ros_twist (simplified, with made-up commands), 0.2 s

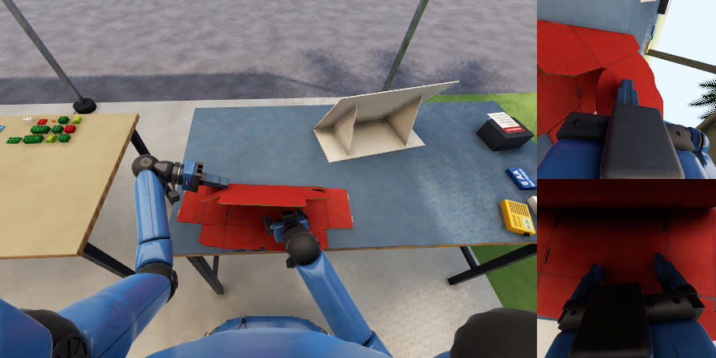R 457 -46 801, 71 16 -69, 22 -98 0, 94. L 531 137 889, 0 -94 -34, -2 -34 94, 0. Base. Head 0 54. Camera 99 0 1502, 59 0 -81, 0 -100 0

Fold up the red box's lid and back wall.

right_twist: {linear: {x: 0.000, y: 0.000, z: 0.000}, angular: {x: 0.00, y: 0.00, z: 0.00}}
right_gripper: {position: 0.094}
left_twist: {linear: {x: 0.203, y: -0.004, z: 0.086}, angular: {x: -0.29, y: 0.02, z: 0.00}}
left_gripper: {position: 0.000}
cmd_vel: {linear: {x: 0.000, y: 0.000}, angular: {z: 0.00}}
head: {pan: 0.00, tilt: 0.00}
